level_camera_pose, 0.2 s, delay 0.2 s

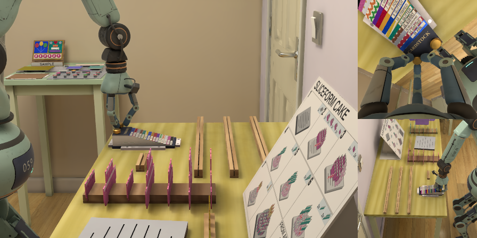R -182 403 1400, 0 100 0, -98 0 -18, 18, tips 0 -18 146, 14 8 146, -15 9 147. Base. Camera 463, -1 27 96, 100 2 0
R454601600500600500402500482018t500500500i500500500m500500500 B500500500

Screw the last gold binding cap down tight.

R454601600500600500405500531002t500509497i490494495m511494494
